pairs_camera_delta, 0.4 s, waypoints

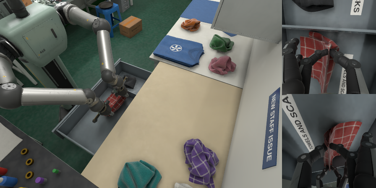R -214 120 1004, 8 27 96, -87 -45 20, 0, tips 0 -10 144, 23 86 142, 0 7 145, -23 88 141. L -129 8 1080, 4 33 94, 86 46 -20, 0, tips 0 10 144, 23 -78 145, 0 -7 145, -23 -77 145. Base. Camera 1592, -4 -59 -81

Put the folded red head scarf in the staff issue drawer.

R: position x=+15 y=+19 z=+6 rotation rx=-0.9 ry=+1.0 rz=+0.0 thumb thumb_x=+0 thumb_y=+21 thumb_z=-11 index index_x=+0 index_y=+3 index_z=-2 middle middle_x=+0 middle_y=-29 middle_z=-18 ring ring_x=+0 ring_y=+0 ring_z=-1 | L: position x=+20 y=+12 z=+12 rotation rx=+0.0 ry=+0.8 rz=-0.6 thumb thumb_x=+0 thumb_y=-20 thumb_z=-12 index index_x=+0 index_y=+0 index_z=+0 middle middle_x=+0 middle_y=+30 middle_z=-19 ring ring_x=+0 ring_y=+1 ring_z=+0 | base forward=+0 left=+0 turn_left=+0.0
